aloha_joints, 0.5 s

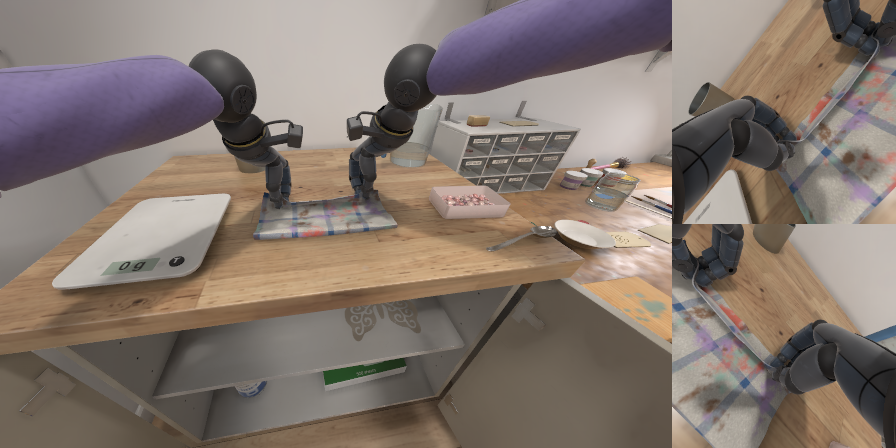R joints 89 22 -105 71 68 -51 49, 621 -129 29, -15 -3 -99, 97 20 -15, 0, tips 17 35 105, 26 44 106, 7 44 106. L joints 66 6 -61 60 36 -71 36, 621 38 22, -15 3 -99, -97 20 15, 0, tips 18 -37 104, 26 -47 105, 7 -47 105. Torso joints 365. Head -9 36. Camera 240 -14 235, 80 -12 -58, -15 -99 0
[1.149, 0.096, -1.073, 1.053, 0.628, -1.248, 0.630, 0.00, 0.018, -0.037, 0.104, 0.026, -0.047, 0.105, 0.007, -0.047, 0.105, 1.556, 0.392, -1.831, 1.243, 1.187, -0.891, 0.853, 0.00, 0.017, 0.035, 0.105, 0.026, 0.044, 0.106, 0.007, 0.044, 0.106, 0.365, -0.151, 0.620]

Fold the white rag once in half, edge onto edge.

[1.161, 0.094, -1.067, 1.054, 0.634, -1.261, 0.625, 0.24, 0.017, -0.020, 0.106, 0.026, -0.060, 0.106, 0.007, -0.060, 0.106, 1.571, 0.391, -1.818, 1.236, 1.206, -0.908, 0.832, 0.21, 0.016, 0.018, 0.105, 0.026, 0.061, 0.106, 0.007, 0.057, 0.106, 0.365, -0.151, 0.619]
